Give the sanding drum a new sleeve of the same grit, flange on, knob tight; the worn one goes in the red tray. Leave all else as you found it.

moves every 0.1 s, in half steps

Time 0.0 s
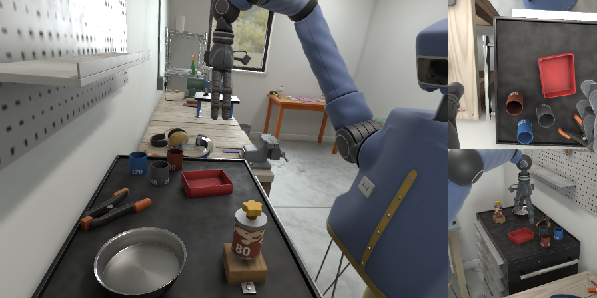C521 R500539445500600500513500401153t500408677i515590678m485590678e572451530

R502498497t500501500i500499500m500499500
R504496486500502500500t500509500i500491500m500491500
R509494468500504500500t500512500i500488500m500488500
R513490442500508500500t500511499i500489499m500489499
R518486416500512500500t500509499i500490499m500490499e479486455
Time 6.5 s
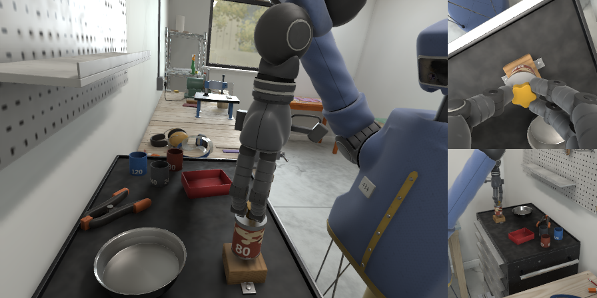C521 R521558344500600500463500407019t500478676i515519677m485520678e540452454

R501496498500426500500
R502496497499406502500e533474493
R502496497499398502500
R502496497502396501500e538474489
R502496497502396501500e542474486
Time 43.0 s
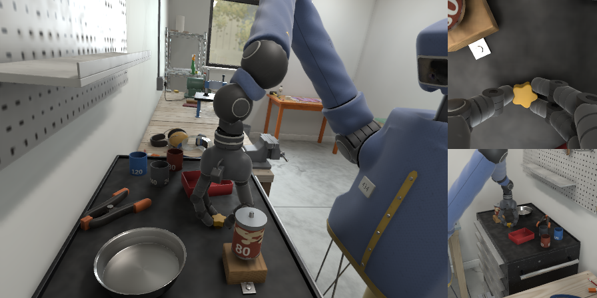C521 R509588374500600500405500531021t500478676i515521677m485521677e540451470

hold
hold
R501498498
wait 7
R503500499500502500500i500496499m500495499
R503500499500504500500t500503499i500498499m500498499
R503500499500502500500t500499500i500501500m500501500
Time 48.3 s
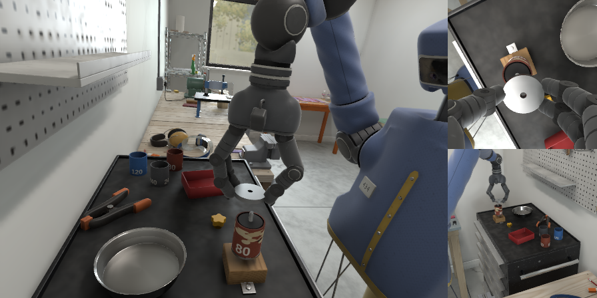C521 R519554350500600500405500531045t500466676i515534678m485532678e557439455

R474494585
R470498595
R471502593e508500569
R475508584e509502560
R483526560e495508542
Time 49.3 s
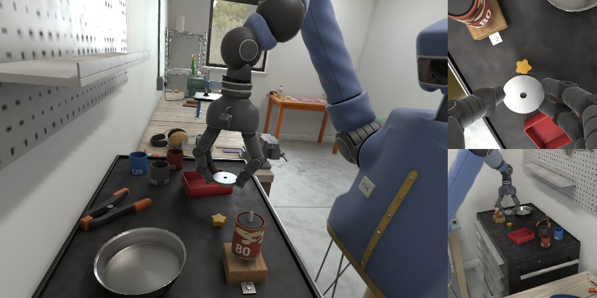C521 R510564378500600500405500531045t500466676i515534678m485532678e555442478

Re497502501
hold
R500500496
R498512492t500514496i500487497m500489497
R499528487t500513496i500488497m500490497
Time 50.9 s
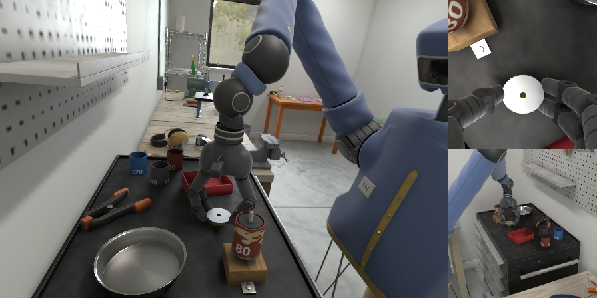C521 R508586374500600500405500531045t500466676i515534678m485532678e541450470

hold
R501500498500504500500t500506499i500495499m500496500
Rt500501500i500500501m500499500
Rt500499500i500502500m500502500
R504500498500498500500t500497500i500503500m500503500
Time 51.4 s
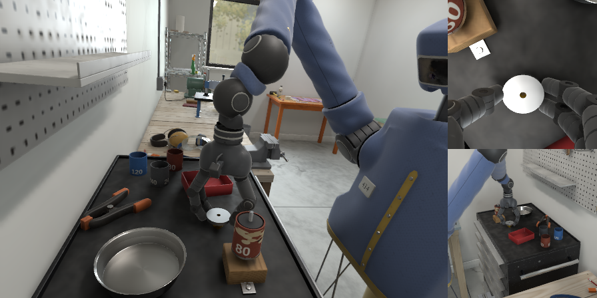C521 R508586374500600500406500533047t500464676i515535679m485533678e541451471

R504500498500496500500t500496500i500504500m500504500
R504496498t500496500i500504500m500504500
R503492499m500504500
R501488498t500498500
R501472498
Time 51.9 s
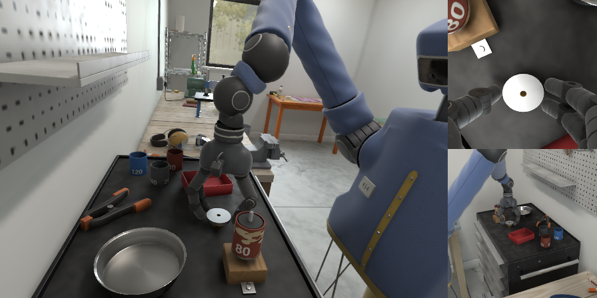C521 R508585374500600500405500531057t500460676i515539679m485538678e541450471

R502452497
R504424498e538472510
R504404498e550466511
R505394492e552466505
R507400481e548468492
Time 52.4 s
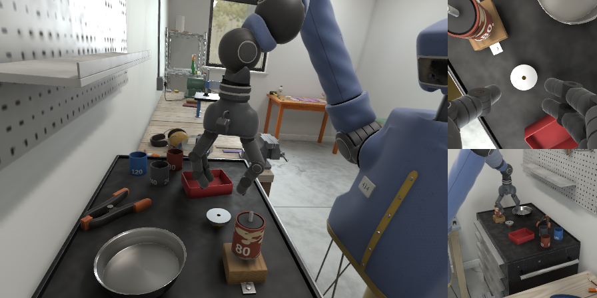C521 R509562373500600500405500531058t500459676i515540679m485539678e552443474

R515418458e537474472
R529440433e524484451
R539466413e509492434
R541486405e497500430
R539498409e491506432
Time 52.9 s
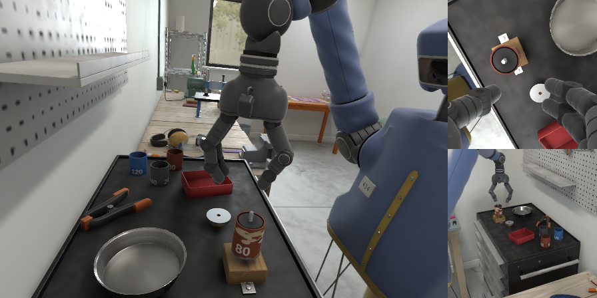C521 R516551355500600500405500531058t500459676i515540679m485539678e559438460

R536508425e488510445
R524528451e478516464
R514550474e466522478
R506558490
R504550498
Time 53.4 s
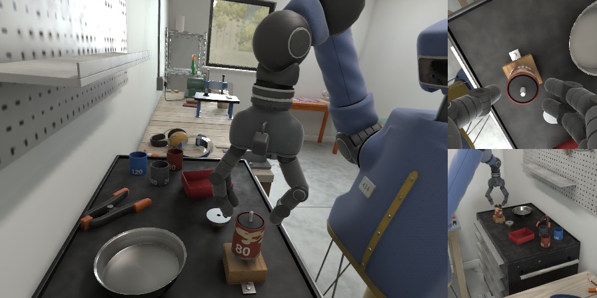C521 R521562344500600501405500531058t500459676i515540679m485539678e554442450

R503538499
R504526498
R504512498
hold
hold
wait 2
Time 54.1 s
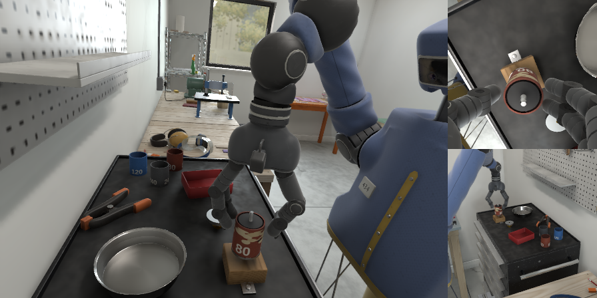C521 R521567344500600500405500531058t500459676i515540679m485539678e550444450

Rt500508500i500491499m500492500
Rt500512500i500487499m500488500
Rt500501500i500499500m500499500
Rt500504499i500497499m500497499
Rt500512496i500491497m500492497
Rt500521494i500484496m500484496
R501488498t500520494i500485496
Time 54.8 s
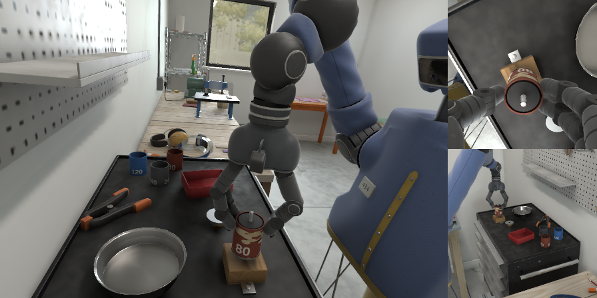C521 R521567344500600500405500531043t500467676i515532677m485532677e550444450

R501470498t500521494i500484496m500484496
R503452499i500484496
R503442499
R501436498
R501430498
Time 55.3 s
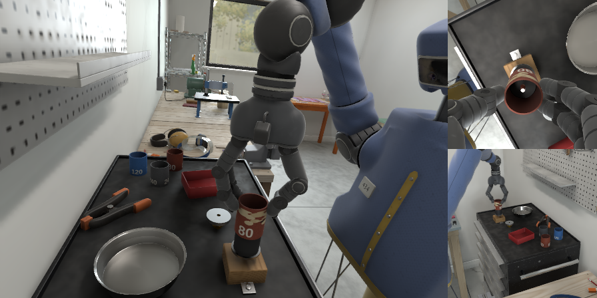C521 R521555344500600500405500531042t500467676i515531677m485531677e555441452

R499434509500502500500
R494442525500504500500
R486470548502508501500
R477496573502512501500
R472512592501514498500e497502572
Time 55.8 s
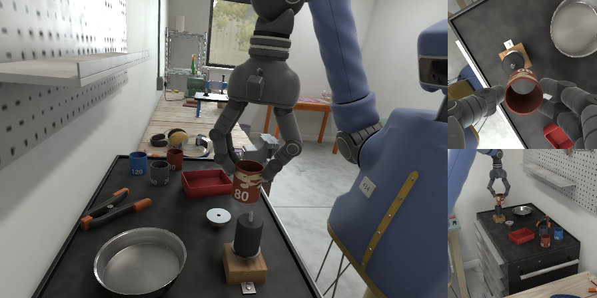C521 R517545354500600500407500537042t500467676i515531677m485531677e561437461

R471512598501514498500
R470512599502516501500
R471512598502516501500e471526586
R471512598502516501500e469530589
R468514598502516501500e482526581
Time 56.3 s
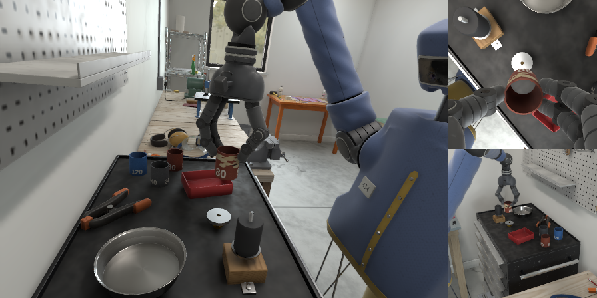C521 R509549381500600499413500550042t500467676i515531677m485531677e557442484

R471514600503516499500e478534583
R473512599503514499500e481536583
R471518598503514499500e493528574
R470526595502516501500e499524568
R477538578502514501500e482536562
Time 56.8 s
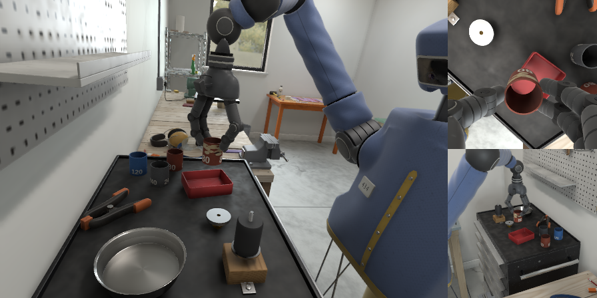C521 R501553406501600499420501560042t500467676i515531677m485531677e555449507

R484552554e458554554
R492552528503504499500e460548534
R498542511
R504522500502500501500
R506506499
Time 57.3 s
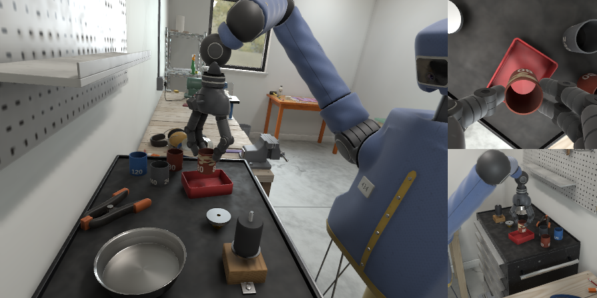C521 R497566417501600500424501565042t500467676i515531677m485531677e547459515

hold
hold
hold
hold
R502512497t500518495i500486497m500486497
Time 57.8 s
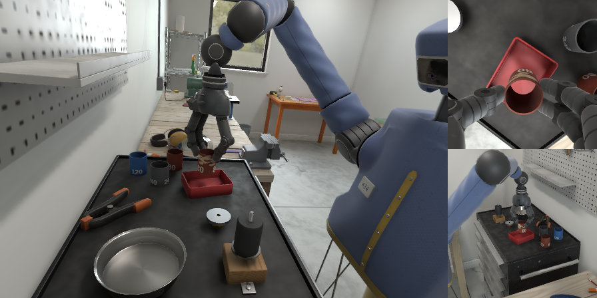C521 R497566417500600500424500565042t500467676i515531677m485531677e547459515

R502526497t500515496i500488498m500489498
R502538497t500513497i500490498m500491498
R504542498t500511497i500491498m500491498
R504536498t500510498i500492498m500492499
R504526498t500509498m500493499
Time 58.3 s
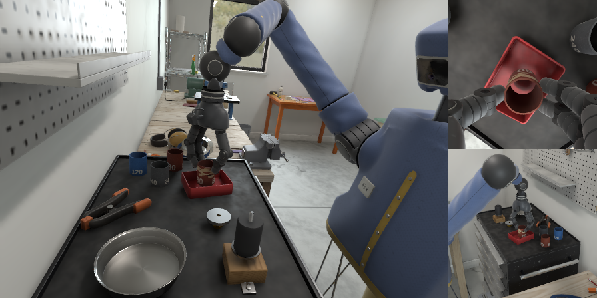C521 R497576417501600500424500565043t500467676i515532678m485532678e542463515

R504520498t500508498i500493498
R503514499e493506503
R503506499m500494498
Rt500508498i500494499
Rm500495499
hold
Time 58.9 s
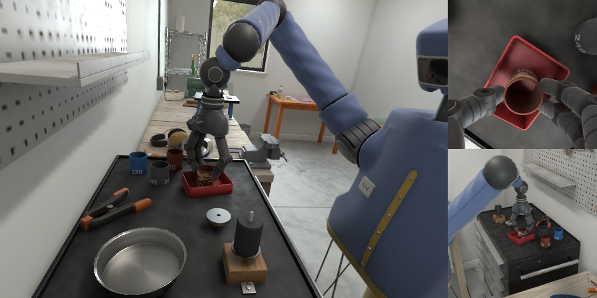C521 R497579417500600500424500565043t500466676i515532678m485532678e541464515

R501498498i500494499
hold
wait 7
R503500499500502500500t500503499i500497499m500497499
R504502498500504500500t500499500i500501500m500501500
R504502498500502500500t500498500i500502500m500502500
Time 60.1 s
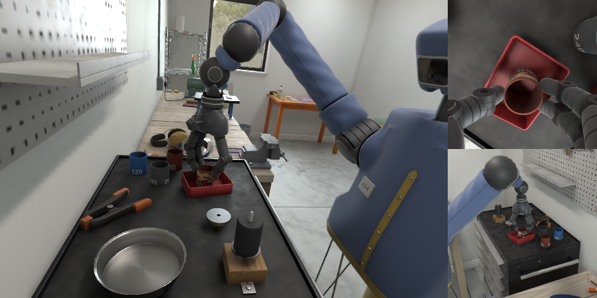C521 R497579417500600500425500566045t500465676i515532678m485532678e541464515

R501502498500498500500t500497500i500503500m500503500
R501498498t500497500i500504500m500504500
Rt500495500i500505500m500505500
R504492498
R504488498i500503500m500503500
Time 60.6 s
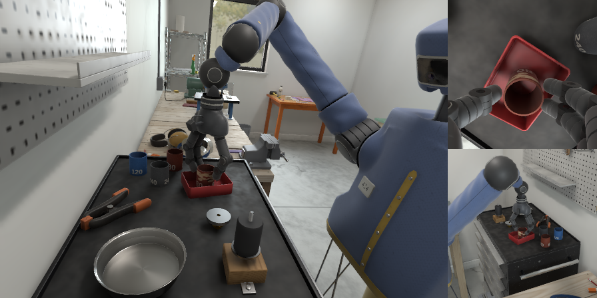C521 R497579417500600500424500565056t500460676i515538678m485538678e541464515

R501474498
R500458500
R498444503
R488442511
R470456528e521488508
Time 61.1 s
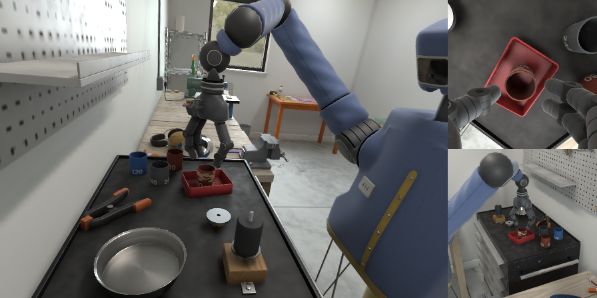C521 R496570418500600500424500565058t500459676i515539678m485539678e546460516

R454476546502502501500
R441492559
R432500566502502501500
R431502567502502501500
R435502565502504501500e496512514
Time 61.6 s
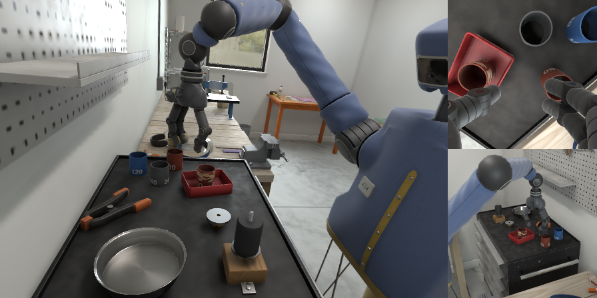C521 R479566434501600500425501566058t500459676i515539678m485539678e547462521

R446506555e495510511
R458512544e492512509
R474518526
R488518511
R498510503
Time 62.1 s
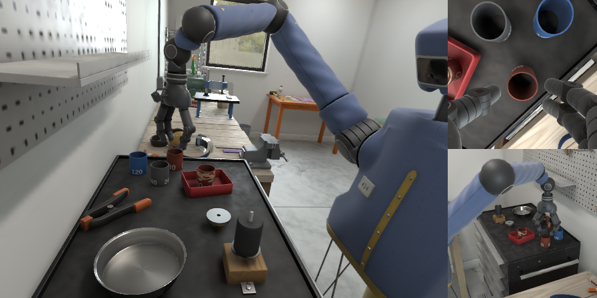C521 R469570444501600500426501567058t500459676i515539678m485539678e546465523

hold
hold
hold
R505512496
R508526495
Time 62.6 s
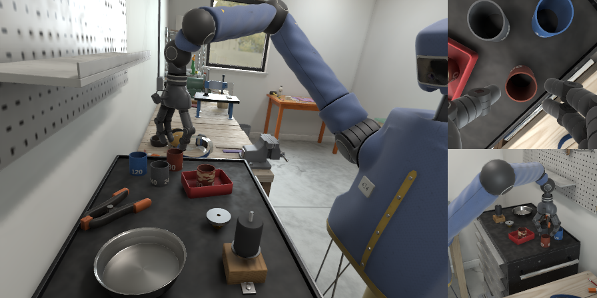C521 R469571445500600500426500567058t500459676i515539678m485539678e545466523

R507532497
R504530498
R504526498
R504518498
hold
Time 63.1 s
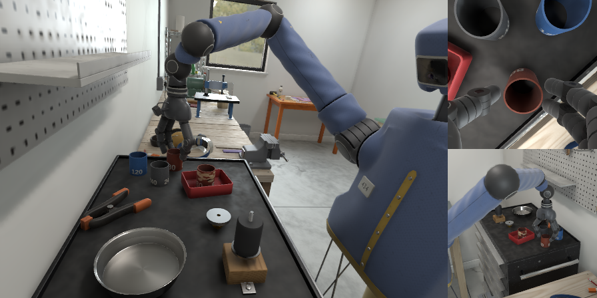C521 R470579444500600500426500567058t500459676i515539678m485539678e542469525

hold
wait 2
Rt500504500i500496500m500496500
hold
R503498499t500504500i500496500m500495500
Rt500504500i500496500m500495500
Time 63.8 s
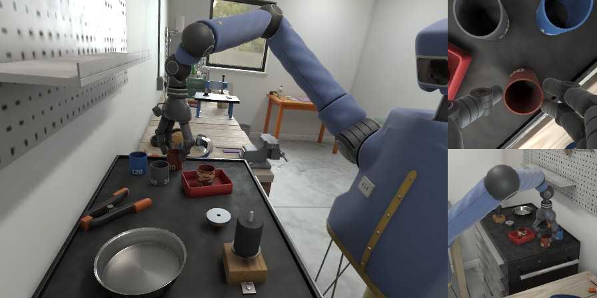C521 R470580444500600500426500567051t500463676i515536678m485536678e542469525

Rt500504500i500496500m500496500
Rt500504500i500496500m500496500
Rt500499500i500496500m500501500
Rt500501500i500499500m500499500
Rt500505499i500498499m500497499
Rt500507498i500497499m500495499
R502494497m500496499
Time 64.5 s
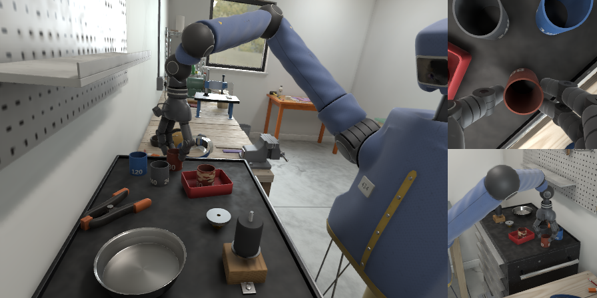C521 R470580445500600500426500567045t500466676i515533678m485533678e542469525

R502476497t500506499i500496499m500495499
R502454497
R503426495e525470490
R506406490t500505499e532460480
R517406470500496500500e528458471
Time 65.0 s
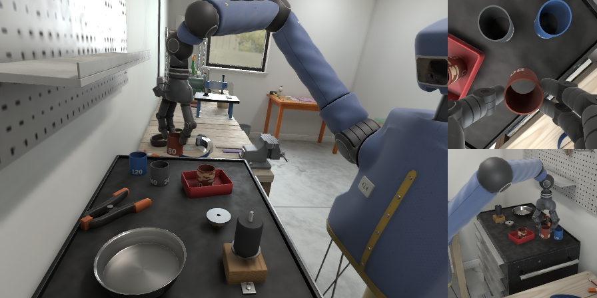C521 R471563443500600500426500567044t500466676i515533678m485533678e548463523

R528420449500494500500e519462462
R537444427500490500500e509470456
R544466412500488500500
R549480405501488498500
R550486404500488500500
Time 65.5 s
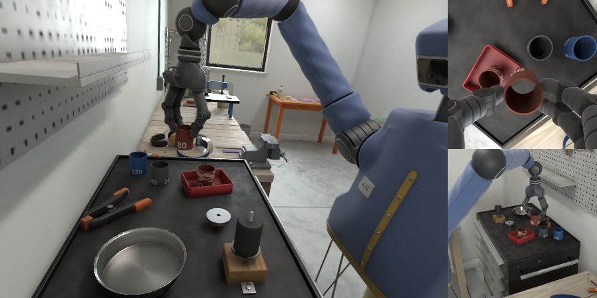C521 R480552425500600500420500561044t500466676i515533678m485533678e550455511

R551488402500486500500
R552486403498486499500e492486450
R551486405498488499500e493486448
R551486402498488499500e489488446
R550486404498488499500e488490445
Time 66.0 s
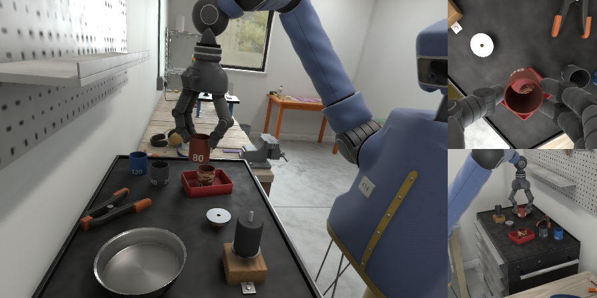C521 R494549396500600501413500550044t500466676i515533678m485533678e549450496

R550486404498488499500e489490443
R549488405498488499500e492492442
R551488405498486499500
R551488405500486500500
R550486404499488502500
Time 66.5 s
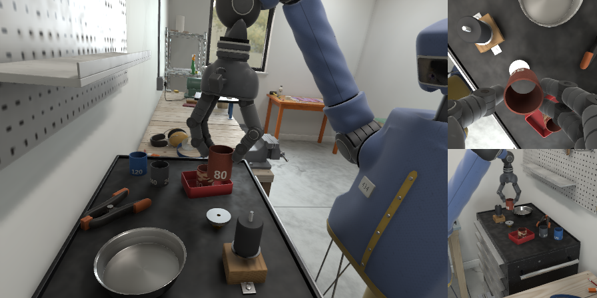C521 R507546371500600501408499539044t500466676i515533678m485533678e548446477

R549486401497488501500
R549488405498488499500
R547488411498492499500
R544492419498496499500
R533504438
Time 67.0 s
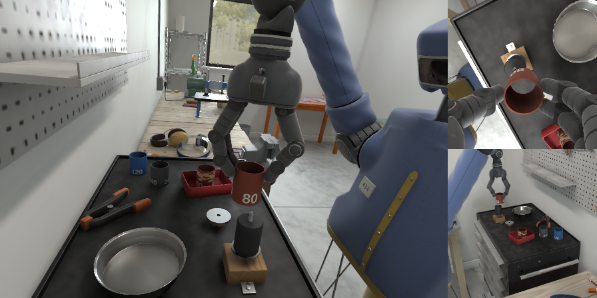C521 R519544347500600500405500532044t500466676i515533678m485533678e549445458

R521518459
R511526479
R507526493
R504516498
R503504499
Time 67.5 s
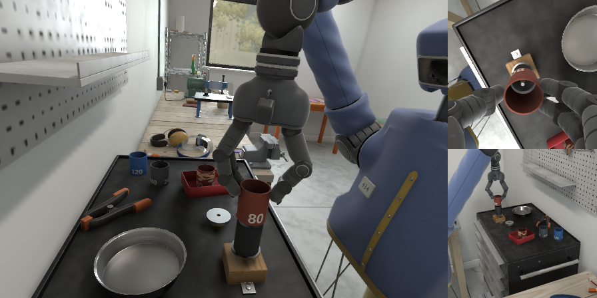C521 R521550344500600500405500532044t500466676i515533678m485533678e545447454

hold
hold
hold
R501502498
R503506499
R503508499
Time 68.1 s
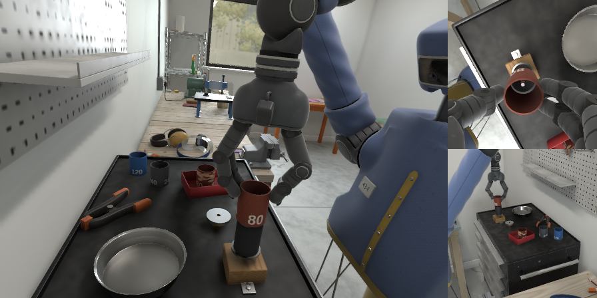C521 R521551344500600500405500532044t500466676i515533678m485533678e544448455

R503508499
R502506497
R502506497
R504506498
R503504499
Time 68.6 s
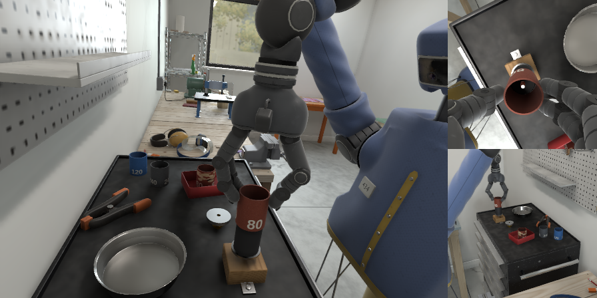C521 R521553344500600500405500532044t500466676i515533678m485533678e543449454

hold
hold
R502496497
hold
hold
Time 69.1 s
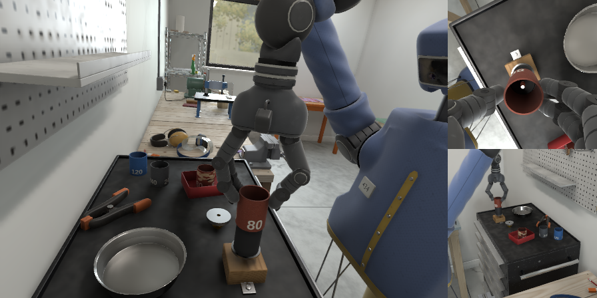C521 R521553344500600500405500532044t500466676i515533678m485533678e543449454

R503498499
hold
hold
R504498498502502501500t500503500i500498500m500498500
R504498498502504501500t500501500i500500501m500499500
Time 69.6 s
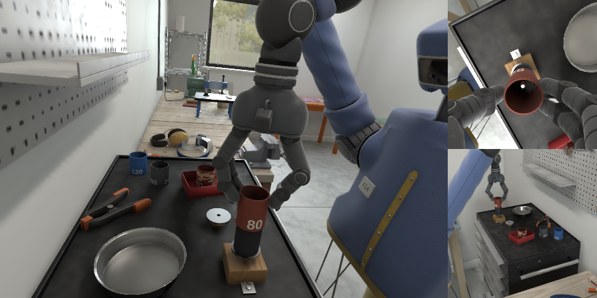C521 R521553344500600500405500533045t500466677i515533678m485533678e543449454

R502498497500500500500t500498500i500502500m500502500
R501498498500496500500t500497500i500503500m500503500
Rt500496500i500504500m500504500
R504496498t500494500i500505500m500506500
R504494498i500505500
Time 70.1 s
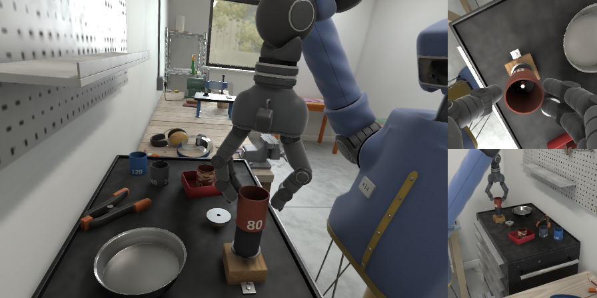C521 R521553344500600500405500531053t500461677i515537678m485537678e544448454

R503488499
R501472498e518488502
R500456500
R497454512
R491464530
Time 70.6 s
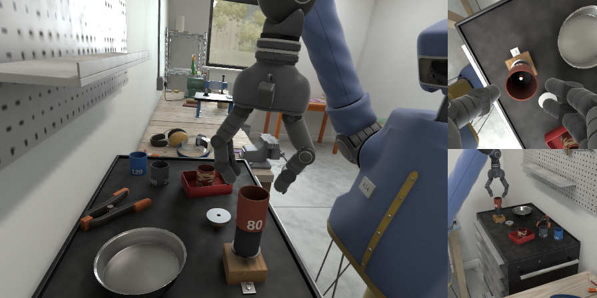C521 R520545346500600500405500532060t500458677i515540678m485540678e549445455

R478480557
R466492580
R461504591
R462514592
R472540574
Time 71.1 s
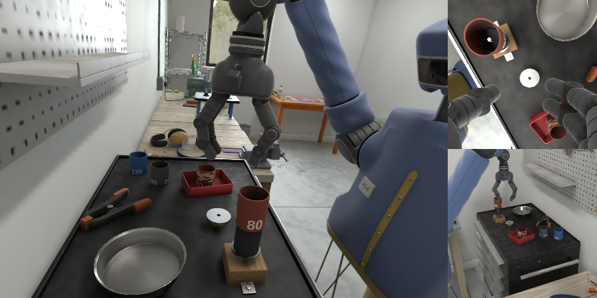C521 R510545368500600499405500531060t500458677i515540678m485540678e549445473

R481564552
R488588526
R497598508e451538507
R503592499e456536498
R505576496e461532499
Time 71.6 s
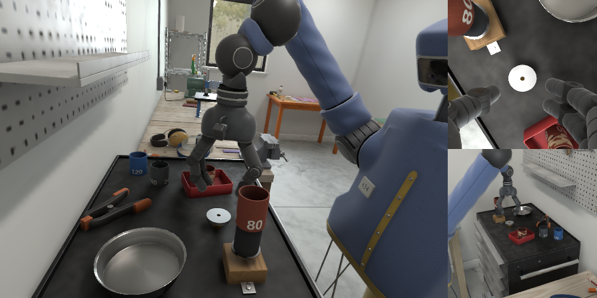C521 R508569373500600500405500531060t500458677i515540678m485540678e538454479

R506556499
R503536499
R503516499
hold
hold
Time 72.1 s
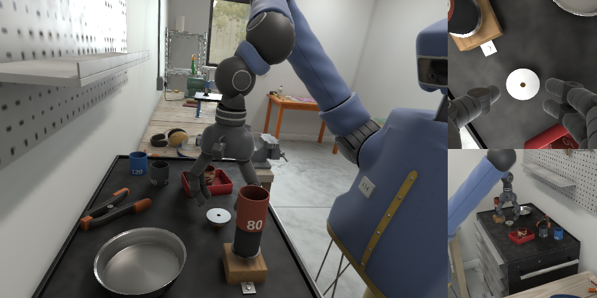C521 R508576374500600500405500531060t500458677i515540678m485540678e533458478

hold
R501512498
R501526498
R502532497
R502528497
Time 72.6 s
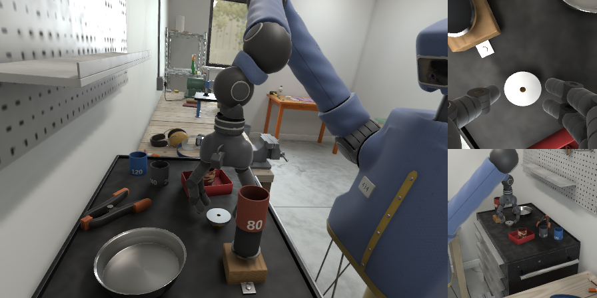C521 R508581374500600500405500531060t500458677i515540678m485540678e531460477

R502524497
R502516497
R501508498
hold
hold
R504498498
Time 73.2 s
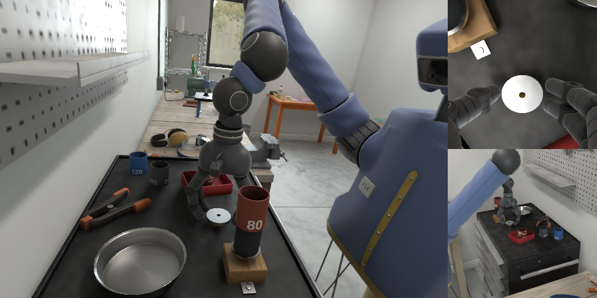C521 R508585373500600500405500531060t500458677i515540678m485540678e529462477

Rt500504500i500496500m500496500
Rt500512500i500488500m500488500
Rt500508500i500493500m500493500
Rt500505499i500496499
Rt500510497i500493498m500494498
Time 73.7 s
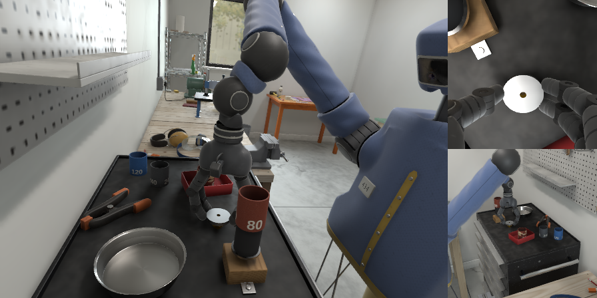C521 R508585373500600500405500531047t500464677i515534678m485534678e529462477

Rt500517495i500487497m500488497
R501494498i500487497
R502476497t500517495i500485497m500486497
R504452498t500517495
R503422499e537466509
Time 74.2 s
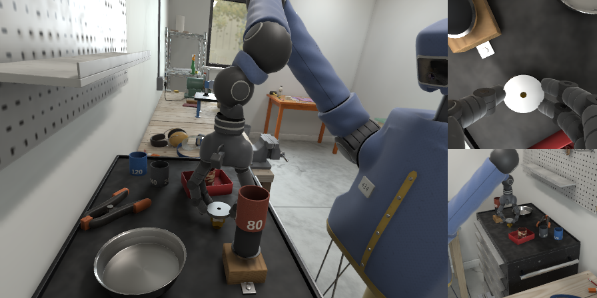C521 R508581373500600500405500531044t500466676i515534678m485532678e531460478

R501402498e548458510
R501392498e551456506
R503388495e552458500
R508396484e549460486
R515406465e545464470
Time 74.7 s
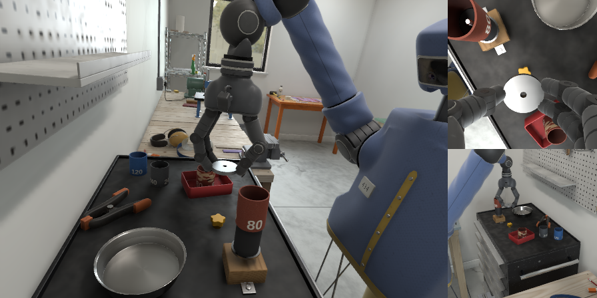C521 R509551371500600500405500531044t500466676i515534678m485532678e545449478

R526430441e531472448
R537456419e515482431
R540480407e503492424
R543494406e498500425
R537504424e494506439
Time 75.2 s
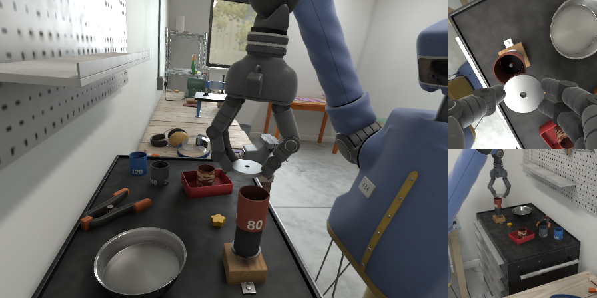C521 R517543352500600501405500531044t500466676i515533678m485532678e550444460

R528510442e489508455
R516518468
R510522485
R505514496
hold
